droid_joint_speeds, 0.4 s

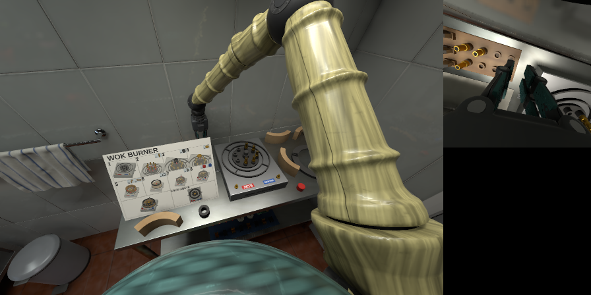R joints 128 2 28 91 -32 -46 34, 787 -1 125, 0 0 -100, 12 -99 0, 23. Torso joints 675. Base. Camera 132 -14 678, 71 -11 -69, -16 -99 0

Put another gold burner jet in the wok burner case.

[-0.09, -0.27, 0.12, -0.17, 0.08, -0.05, 0.17, 0.80, 0.002, 0.000, 0.000, 0.000]
